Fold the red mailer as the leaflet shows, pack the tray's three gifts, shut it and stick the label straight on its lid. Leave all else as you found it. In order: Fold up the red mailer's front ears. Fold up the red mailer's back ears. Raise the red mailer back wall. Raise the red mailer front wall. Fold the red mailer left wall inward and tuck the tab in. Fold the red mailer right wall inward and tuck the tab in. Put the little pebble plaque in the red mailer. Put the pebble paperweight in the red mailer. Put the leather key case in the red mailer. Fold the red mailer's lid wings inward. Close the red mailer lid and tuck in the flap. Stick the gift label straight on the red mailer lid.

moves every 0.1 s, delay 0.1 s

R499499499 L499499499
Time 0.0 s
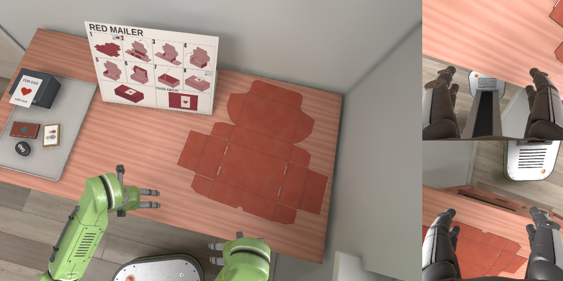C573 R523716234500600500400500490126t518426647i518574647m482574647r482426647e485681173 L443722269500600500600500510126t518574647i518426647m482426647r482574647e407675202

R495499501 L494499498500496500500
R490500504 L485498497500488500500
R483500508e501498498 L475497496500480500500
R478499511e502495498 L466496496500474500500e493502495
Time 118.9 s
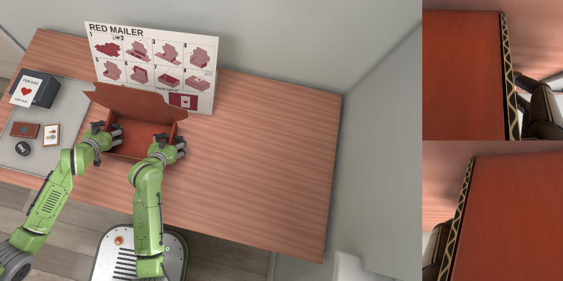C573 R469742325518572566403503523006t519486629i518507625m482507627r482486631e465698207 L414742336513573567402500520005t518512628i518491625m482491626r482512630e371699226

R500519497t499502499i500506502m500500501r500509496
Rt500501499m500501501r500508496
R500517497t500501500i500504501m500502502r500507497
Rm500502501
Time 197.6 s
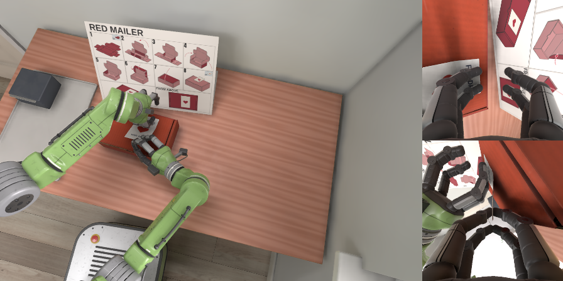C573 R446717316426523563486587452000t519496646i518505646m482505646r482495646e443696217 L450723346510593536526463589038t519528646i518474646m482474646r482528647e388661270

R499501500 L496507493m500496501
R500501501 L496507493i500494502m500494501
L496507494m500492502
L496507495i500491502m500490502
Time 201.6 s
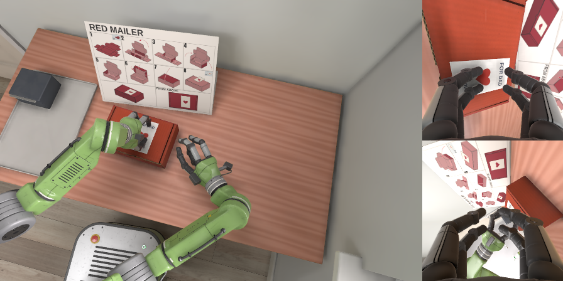C573 R487706311445523581474587457022t518481646i518519646m482519646r482481647e454693219 L445722326511592537525462589037t519528646i518475646m482475647r482528647e379678256

R514496502 L493496487i500485502
L494484502m500486502
R499499500 L487475518497500499500i500489501
L477470530496500498500i500504499m500505499
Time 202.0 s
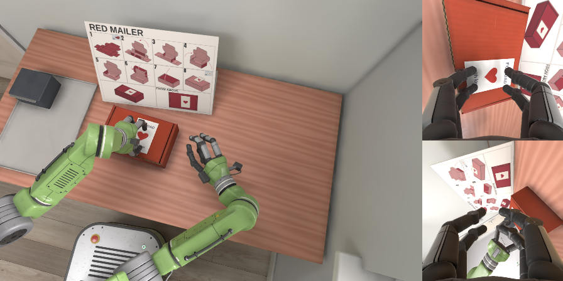C573 R492705312449523583472587459022t518481646i518519646m482519646r482481647e458692220 L442718323510593536526463589050t519528646i518462648m482462648r482528647e377679253

L468467538495500497500i500510499m500510499
L464466540494500497500i500510499m500510499
L464467539494501497500i500507499
L468471535494501498500
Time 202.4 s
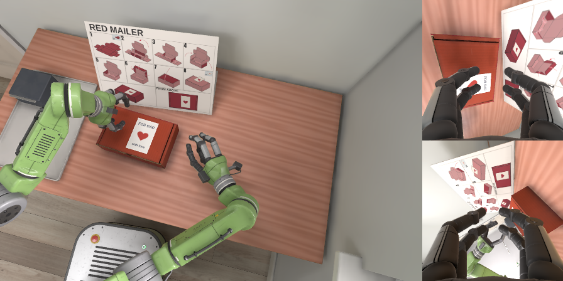C573 R492705312449523583472587459022t518481646i518519646m482519646r482481647e458692220 L428704339515595528524469592042t519528646i518470647m482470647r482528647e374673264

L477478526496500499500
L484486517498500499500
L492493507
hold
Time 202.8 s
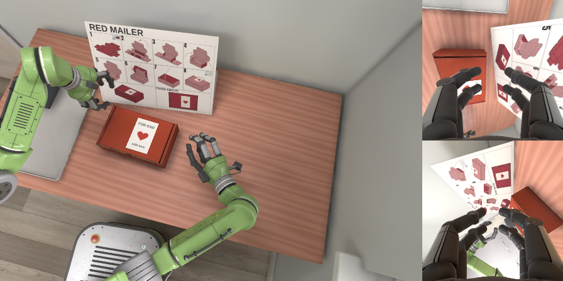C573 R492705312449523583472587459022t518481646i518519646m482519646r482481647e458692220 L420696350517596522525474593040t519528646i518472647m482472647r482528647e371665274

R499499499 L499500499500499500500
L499500499
L498500499500500500500
hold
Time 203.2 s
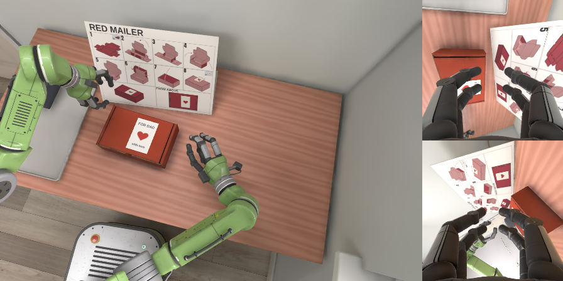C573 R492705312449523583472587459022t518481646i518519646m482519646r482481647e458692220 L420696350517596522524474594040t519528646i518472647m482472647r482528647e371665275

hold
L499499499
hold
hold
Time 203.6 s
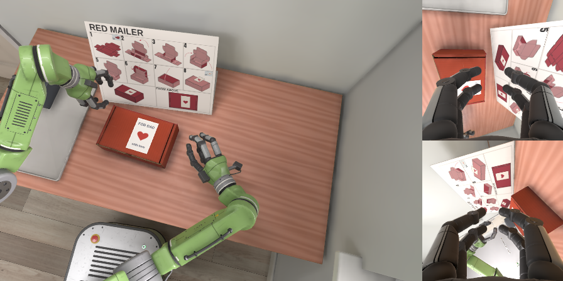C573 R492705312449523583472587459022t518481646i518519646m482519646r482481647e458692220 L419696350517596522524474594040t519528646i518472647m482472647r482528647e371665275

hold
hold
hold
hold
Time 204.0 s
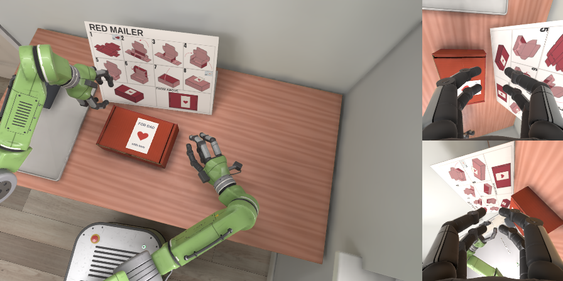C573 R492705312449523583472587459022t518481646i518519646m482519646r482481647e458692220 L419696350517596522524474594040t519528646i518472647m482472647r482528647e371665275

done
